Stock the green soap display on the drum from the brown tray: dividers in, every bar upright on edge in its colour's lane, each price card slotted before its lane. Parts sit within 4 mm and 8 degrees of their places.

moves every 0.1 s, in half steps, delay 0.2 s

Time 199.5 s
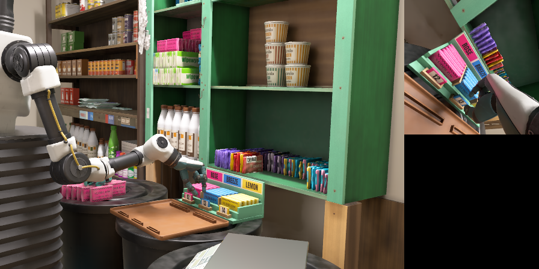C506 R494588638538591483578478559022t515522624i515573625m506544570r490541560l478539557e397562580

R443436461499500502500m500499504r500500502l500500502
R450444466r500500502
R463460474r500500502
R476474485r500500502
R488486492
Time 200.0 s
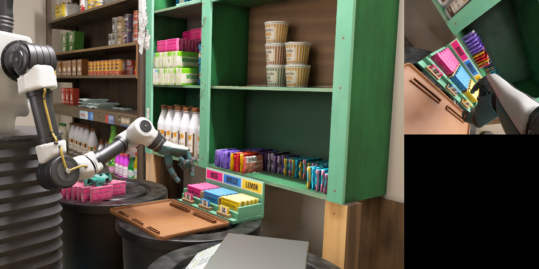C506 R481574629538591483578478559028t515517624i515577625m506543574r490541564l478539560e391562570

R496492498500500500500r500499501
Rr500499501
hold
hold
hold
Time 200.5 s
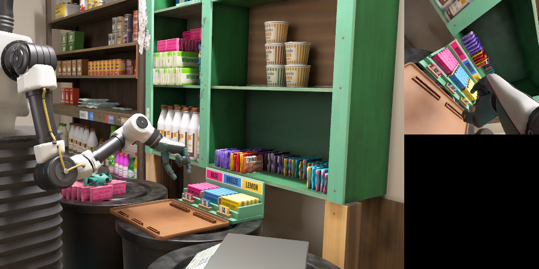C506 R480572628538591483578478559028t515517624i515577625m506543574r490540566l478539560e391562569

hold
hold
hold
hold
hold
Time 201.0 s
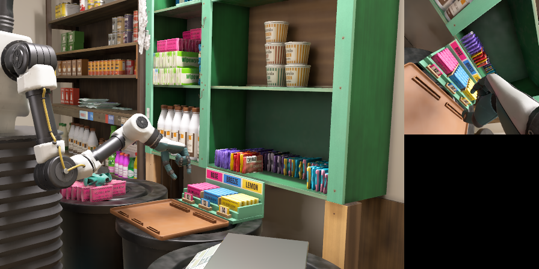C506 R480572628538591483578478559028t515517624i515577625m506543574r490540566l478539560e391562569

done
